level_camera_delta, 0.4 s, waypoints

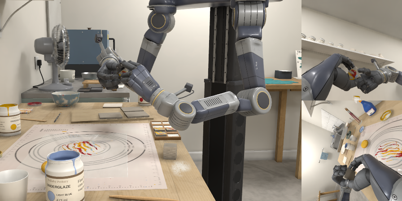R -95 107 1100, 70 0 -71, -63 48 -62, 33, tips 15 22 125, 23 70 125, 6 71 125, -10 43 56, -22 42 51. L -83 107 1088, -70 0 71, 34 88 34, 33, tips 15 -22 124, 23 -70 125, 6 -70 125, -10 -41 57, -22 -41 52. Base. Camera 1206, 0 17 99, 100 0 0

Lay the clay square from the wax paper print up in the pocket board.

R495500505501499501508t499495500i500505500m500505500r500500500l501500500 L504501498500500500486t501486498i499507499m499507498r500498498l500499499 B500500500
